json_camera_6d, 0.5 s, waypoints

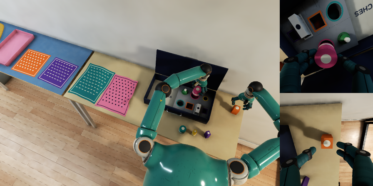R 669 83 1330, 4 49 87, 92 32 -23, 53, tips 0 -36 145, 12 34 146, -12 35 147. L 404 -25 1388, 5 50 87, -61 -67 42, 49, tips 0 33 145, 12 -32 147, -12 -32 146. Base. Camera 1329, -4 -50 -87
{"right": {"position": [0.669, 0.083, 1.330], "rotation": [0.392, -0.811, 0.435, 0.919, 0.322, -0.227], "gripper": 0.053, "thumb": [0.000, -0.036, 0.145], "index": [0.012, 0.034, 0.146], "middle": [-0.012, 0.035, 0.147]}, "left": {"position": [0.404, -0.025, 1.388], "rotation": [-0.792, 0.547, -0.271, -0.609, -0.674, 0.418], "gripper": 0.049, "thumb": [0.000, 0.033, 0.145], "index": [0.012, -0.032, 0.147], "middle": [-0.012, -0.032, 0.146]}, "base": [0.000, 0.000, 0.000]}

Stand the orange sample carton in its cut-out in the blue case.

{"right": {"position": [0.672, 0.106, 1.373], "rotation": [0.432, -0.794, 0.427, 0.901, 0.357, -0.248], "gripper": 0.030, "thumb": [0.000, -0.024, 0.145], "index": [0.012, 0.022, 0.146], "middle": [-0.012, 0.023, 0.147]}, "left": {"position": [0.407, -0.003, 1.426], "rotation": [-0.792, 0.547, -0.271, -0.609, -0.669, 0.426], "gripper": 0.034, "thumb": [0.000, 0.023, 0.143], "index": [0.012, -0.023, 0.145], "middle": [-0.012, -0.024, 0.145]}, "base": [0.000, 0.000, 0.000]}
